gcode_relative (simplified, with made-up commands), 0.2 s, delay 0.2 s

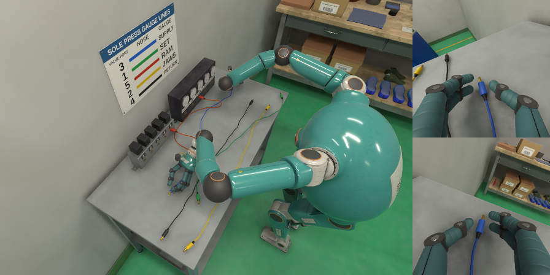R 650 -250 30, 20 -82 -53, -88 -39 28, 26, tips 0 -22 146, 12 21 147, -12 21 147. L 501 485 31, 8 84 -53, 93 -26 -28, 26, tips 0 22 146, 12 -21 146, -12 -21 146. Base. Camera 119 792 945, 36 -51 -78, -81 -58 1

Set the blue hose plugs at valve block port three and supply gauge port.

T1 G91 G1 X-0.1 Y-0.5 Z-4.3
T2 G91 G1 X0.4 Y-0.7 Z-4.0 A0.0 B0.0 C0.0 S26.5
